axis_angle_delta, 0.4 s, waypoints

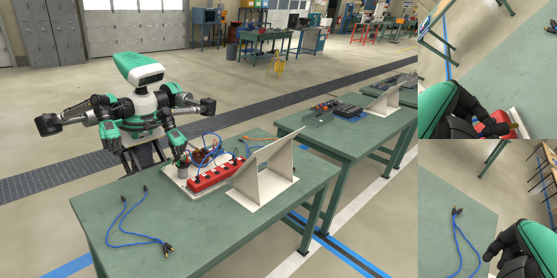R 466 -324 320, 1 1 -100, 99 -14 1, 16, tips 15 25 124, 16 68 125, 6 44 74, -10 40 66, -21 39 60. L 505 -55 211, 0 7 -100, -100 -3 0, 3, tips 15 -35 124, 16 -59 125, 7 -45 62, -10 -43 55, -22 -42 51. Base. Camera 1429 -644 917, -67 57 -48, 63 77 4

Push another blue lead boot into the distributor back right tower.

right position: 0.0 0.0 0.0; gripper: 1.5; thumb: 0.0 0.0 0.0; index: 0.0 0.0 0.0; middle: 0.0 0.0 0.0; ring: 0.0 0.0 0.0; little: 0.0 0.0 0.0
left position: -4.0 7.1 2.5; rotation: 1.00 0.02 -0.05 19.7; gripper: 0.0; thumb: 0.2 -2.0 -0.7; index: 0.3 1.9 -0.8; middle: 0.0 0.0 0.0; ring: 0.0 0.0 0.0; little: 0.0 0.0 0.0
